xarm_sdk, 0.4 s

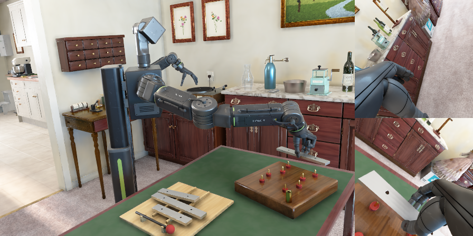R 619 -474 120, 0 0 -100, 85 52 0, 27, tips 13 19 104, 20 58 105, 5 57 105, -8 36 47, -18 35 43. L 320 453 282, 0 0 -100, -100 0 0, 81, tips 13 10 103, 18 -89 104, 3 -90 105, -11 -90 102, -24 -88 86. Base. Camera 87 -1487 568, 7 96 -25, 99 -9 -7
right.set_servo_cartesian([618.8, -473.7, 119.8, 179.9, 0.2, 121.3])
right.set_gripper_position(281)
right.move_thumb(12.6, 18.6, 104.5)
right.move_index(20.0, 58.3, 105.4)
right.move_middle(5.5, 57.4, 105.2)
right.move_ring(-8.3, 35.9, 47.0)
right.move_little(-18.1, 34.6, 42.6)
left.set_servo_cartesian([320.4, 453.1, 281.8, 179.9, -0.1, -90.0])
left.set_gripper_position(850)
left.move_thumb(12.6, 10.4, 103.3)
left.move_index(17.7, -89.1, 104.2)
left.move_middle(3.4, -89.5, 105.2)
left.move_ring(-10.5, -90.1, 102.1)
left.move_little(-23.6, -87.9, 85.7)
base.move(0.0, 0.0, 0.0)

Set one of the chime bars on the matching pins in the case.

right.set_servo_cartesian([618.7, -474.9, 105.0, 179.8, 0.4, 121.2])
right.set_gripper_position(119)
right.move_thumb(13.6, 38.4, 99.4)
right.move_index(19.2, 50.8, 103.4)
right.move_middle(4.8, 45.9, 101.2)
right.move_ring(-8.5, 35.5, 46.6)
right.move_little(-17.8, 34.7, 42.5)
left.set_servo_cartesian([320.3, 453.3, 281.8, 179.9, -0.1, -90.0])
